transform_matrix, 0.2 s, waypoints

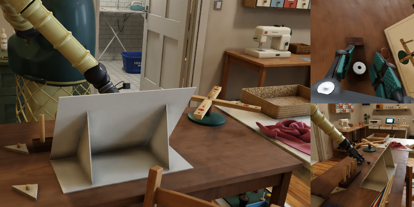R 786 -175 41, 55 32 -77, 66 -74 16, 47. Camera 1692 -1020 567, -64 69 -33, 71 70 8
matrix: 0.515 0.658 0.550 0.786 0.595 -0.736 0.323 -0.175 0.617 0.161 -0.770 0.041; gripper: 0.047

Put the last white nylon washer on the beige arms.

matrix: 0.515 0.657 0.550 0.787 0.595 -0.736 0.323 -0.175 0.618 0.161 -0.770 0.039
